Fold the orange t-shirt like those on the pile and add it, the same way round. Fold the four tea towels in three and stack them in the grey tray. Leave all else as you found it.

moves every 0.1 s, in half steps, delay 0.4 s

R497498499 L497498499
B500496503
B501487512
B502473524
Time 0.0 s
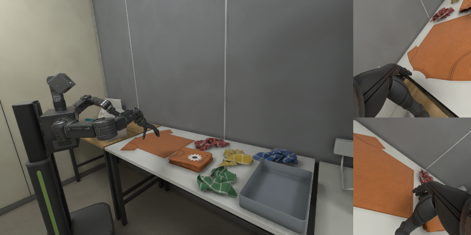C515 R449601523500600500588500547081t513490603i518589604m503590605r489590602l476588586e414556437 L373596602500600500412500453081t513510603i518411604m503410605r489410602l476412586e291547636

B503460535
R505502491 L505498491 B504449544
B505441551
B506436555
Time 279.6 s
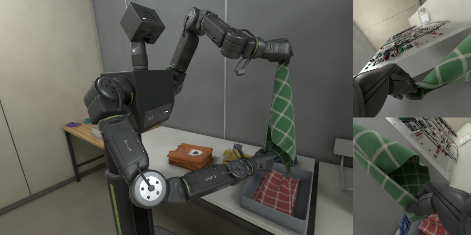C515 R583580408541500591591501459000t514535605i517543606m504540606r489539602l477540592e475574351 L593495404569531565430509571000t512460604i518452607m502460606r489462602l477460591e524446456

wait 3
R493500494496500502500 L498502505498500501500
R487502486494500501500 L499506507495498504500
R479504477490500502500 L500508509492498506500
R474504472486500504500 L500510509490498507500
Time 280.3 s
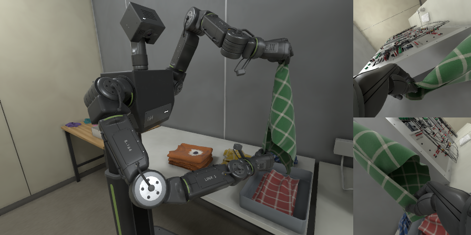C515 R583580408541500591591501459000t514535605i517543606m504540606r489539602l477540592e475574351 L593495404569531565430509571000t512460604i518452607m502460606r489462602l477460591e524446456

R471504465485500507500 L500512509489498509500
R470502461483500505500 L500514511487498510500e526508519
R466502458481500506500 L501516513485498511500e533512525
R465502456479500507500 L502518514485498511500e537514529
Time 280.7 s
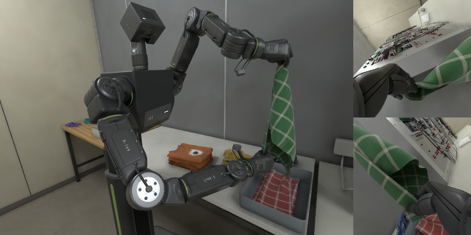C515 R581581405541504591591500459000t514535605i517543606m504540606r489539602l477540592e474573348 L593496405568534565429509570000t512460604i518452607m502460606r489462602l477460591e525447457

R462498454477500508500 L503518516483496512500e535512528
R460496450475500509500 L503520516482496513500e527510527
R459492448474498510500 L501520517482496513500
R459490446474498510500i499481491 L502522519481496515500
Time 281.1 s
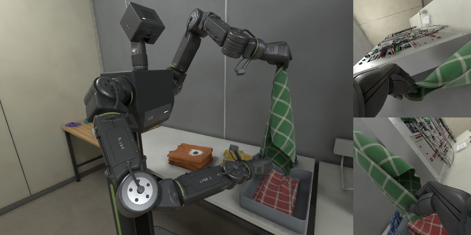C515 R576582399541514590591499459000t514535605i517543606m504540606r489539602l477540592e471568339 L593498407565542563428511568000t512460604i518452607m502460607r489462602l477460591e528447460

R458486444472500510500 L504522518481496515500
R458482444472500510500 L504524520479496516500
R460478445470500511500 L504526520477496517500
R460474445470500511500 L503526521477496517500
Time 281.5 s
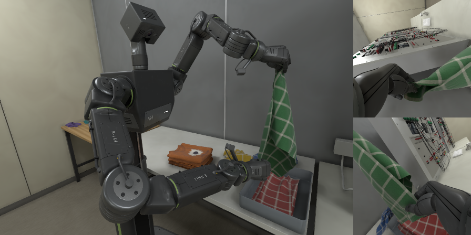C515 R570582391540528587591498459000t514535605i517544606m504540606r489539602l477540592e468559328 L594502409561553559426512566000t512460604i518452607m502460607r489462602l477460591e533449465

R461468447470500511500 L503526523477496517500
R461464447470500511500 L503526523477496517500
R464460448468500512500 L505526522477496517500
R466458449468498512500e496374480 L505528522475496518500
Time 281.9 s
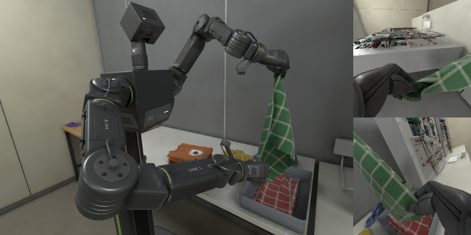C515 R563579380538545581591496459000t514536605i518544606m504539606r489539602l477540592e465540316 L595507412553566553423513562000t512460604i518452607m502460607r489462602l477460591e537451472

R468454453469498514500 L505528522475496518500
R470452457469500514500 L504528524475496518500e535534550
R473448459466500513500 L504528524477496517500e535538550
R474446461466500513500 L506528524476496515500e534540551
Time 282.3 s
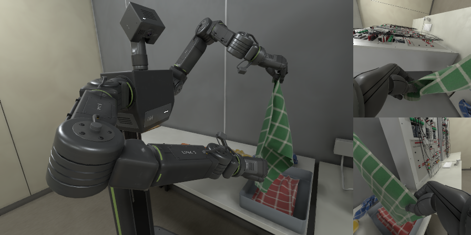C515 R557574371535560572591495460000t514536605i518544606m504539606r489539602l477540592e462522311 L595512415546577545420514558000t512460604i518452607m502460607r489462602l477460591e541453478

R477442464466500513500e496386519 L505528522477494517500e533542549
R481440467468500512500e493394523 L505528522477496517500e534548551
R483438472468500512500e493400527 L503526523477496517500e531548550
R485438476470500511500e495404533 L505526522476496515500
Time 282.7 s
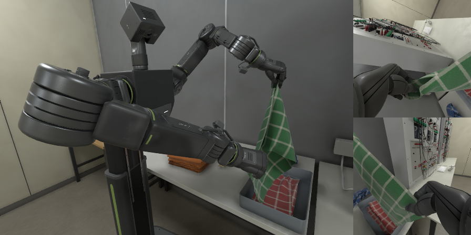C515 R553567364531574560592494461000t514536605i518544606m504539606r489539602l477540592e461503311 L596517418537586534417514555000t512460604i518452607m502460607r489462602l477460591e545458487

R487438482470500511500e497408537 L505526522478496514500e522546545
R490438483472500510500e496416539 L503526521478496514500e524552544
R492440486472500510500e497424538 L502524519481496515500e521554543
R492440488474500510500e497436537 L504524518481496515500e518552540
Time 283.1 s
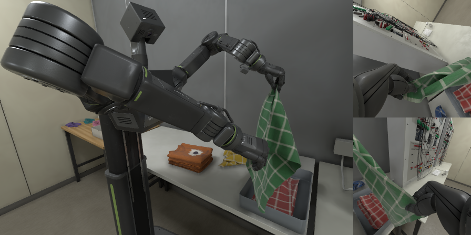C515 R550558358526585546592493462000t514536605i518544606m504539606r489539602l477540592e459487314 L597522420528593524415513551000t512460604i518452607m502460607r489462602l477460591e550466495

R496444491474500510500t502529484e497448532 L504522518482496513500e514548537
R498446495475500509500e496460526 L503520516482496513500e511544535
R499448498478500510500e497472519 L503520516483496512500
R500450500480500509500e499480513 L502518514485498511500
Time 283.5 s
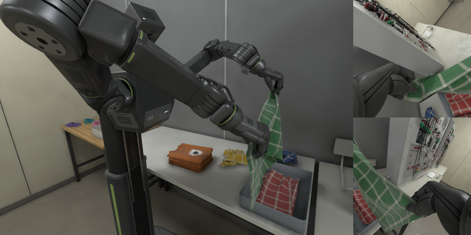C515 R549548355521592532592492463000t514537604i518545606m504539606r489539602l477540592e458474320 L597526423520597513413511548000t512460604i518452607m502460607r489462602l477460591e553473502

R500454500482498508500e500484511 L502518514486498508500
R500458500485498505500e502486510 L501514513488498508500
R501464502486500504500e504490509 L500512511490498507500
R501470502488500503500e505494506 L500510509492498506500e505526515
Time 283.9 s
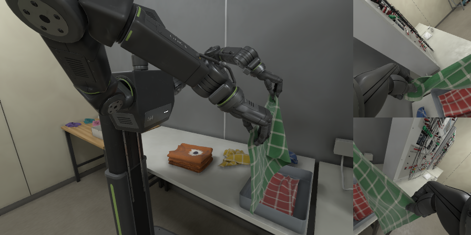C515 R549541354517596521593492463000t514537604i518545606m504539606r489539602l477540592e457469323 L598529425514599505411510545000t512460604i518452607m502460607r489462602l477460591e554479507

R499480503e506498504
L500502504496500502500
R498496501498500501500 L499500503498500501500
R497498499
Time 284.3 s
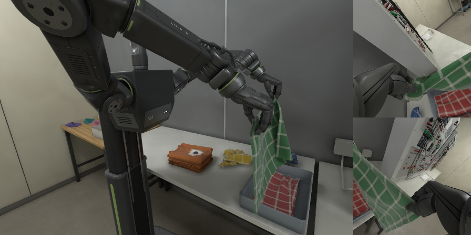C515 R549535353514598513593491465000t515537604i518545606m504539606r489539602l477540592e457467325 L598532426509600499410509544000t512460604i518452607m502460607r489462602l477460591e554482511

hold
hold
hold
hold
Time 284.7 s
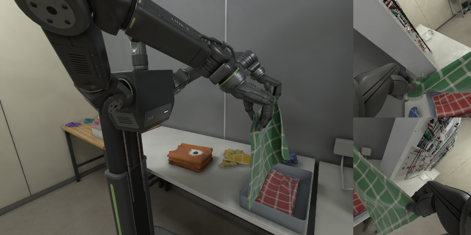C515 R549533354513599510593491465000t515537604i518545606m504539606r489539602l477540592e457466325 L598533427508600496410509543000t512459604i518452607m502460607r489462602l477460591e555485512

hold
hold
hold
hold
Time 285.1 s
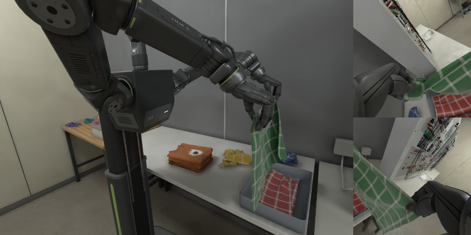C515 R549533353513599510593492465000t515537604i518545606m504539606r489539602l477540592e457466325 L598533427508600496410509543000t512459604i518452607m502460607r489462602l477460591e555485512

hold
hold
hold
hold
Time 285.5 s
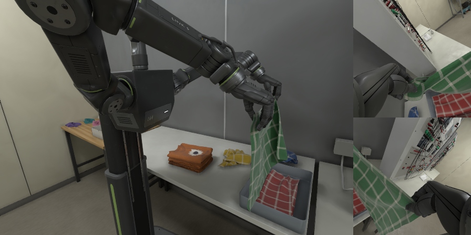C515 R549533353513599510593492465000t515537604i518545606m504539606r489539602l477540592e457466325 L598533427508600496410509543000t512459604i518452607m502460607r489462602l477460591e555485512

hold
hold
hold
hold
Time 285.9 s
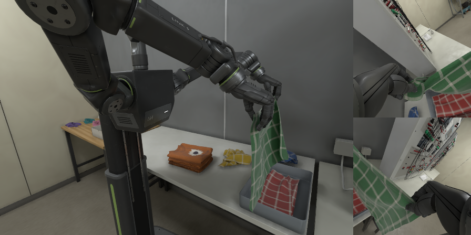C515 R549533353513599510593492465000t515537604i518545606m504539606r489539602l477540592e457466325 L598533427508600496410509543000t512459604i518452607m502460607r489462602l477460591e555485512

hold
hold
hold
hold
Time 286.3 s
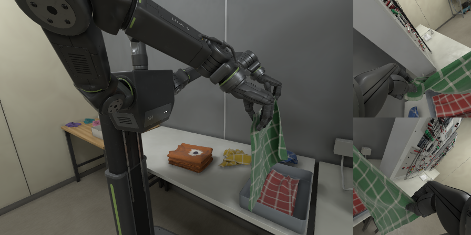C515 R549533353513599510593492465000t515537604i518545606m504539606r489539602l477540592e457466325 L598533427508600496410509543000t512459604i518452607m502460607r489462602l477460591e555485512

B499501503
B496502512
B491504525
B487505538
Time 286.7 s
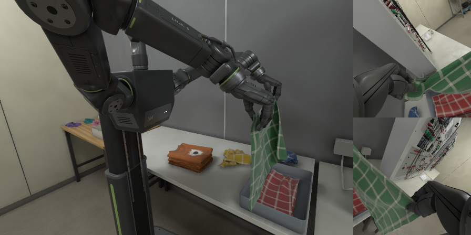C515 R549533353513599510593492465000t515537604i518545606m504539606r489539602l477540592e457466325 L598533427508600496410509543000t512459604i518452607m502460607r489462602l477460591e555485512

B483507549
B479508559
B476509567
B474510573
